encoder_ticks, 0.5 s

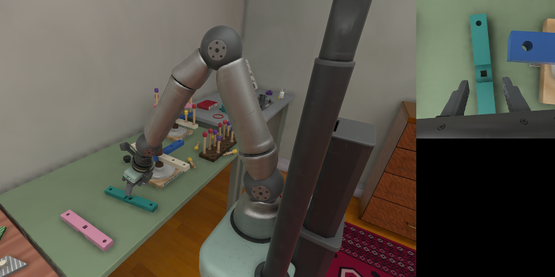R joints -15 17 4 133 -34 9 42, 470 129 69, 39 6 -92, 16 -99 0, 49. Torso joints 464. Base. Camera -98 526 618, 48 -75 -46, -83 -55 4
1881,2244,2096,3557,1659,2147,2531,49,464,0,0,2048

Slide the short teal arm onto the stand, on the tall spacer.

1789,2272,1999,3562,1607,2090,2588,49,464,0,0,2048
